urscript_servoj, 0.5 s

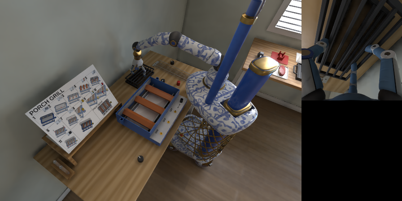R joints -41 68 -7 56 8 57 8, 549 374 55, 1 -1 -100, 90 44 0, 83, tips 0 -68 145, 34 25 146, -29 25 146. Torso joints 581. Base. Camera -463 829 1020, 55 -32 -77, -48 -88 3
servoj([-0.7162, 1.1827, -0.1308, 0.9776, 0.1352, 0.9873, 0.1372])
rq_move(106)
set_thumb([0.000, -0.068, 0.145])
set_index([0.034, 0.025, 0.146])
set_middle([-0.029, 0.025, 0.146])
set_torso([0.581])
set_base([0.000, 0.000, 0.0000])

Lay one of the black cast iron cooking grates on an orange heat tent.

servoj([-0.7171, 1.1063, -0.1328, 0.9894, 0.1276, 1.0562, 0.1393])
rq_move(133)
set_thumb([0.000, -0.023, 0.140])
set_index([0.030, -0.003, 0.140])
set_middle([-0.023, -0.006, 0.138])
set_base([0.000, 0.000, 0.0001])
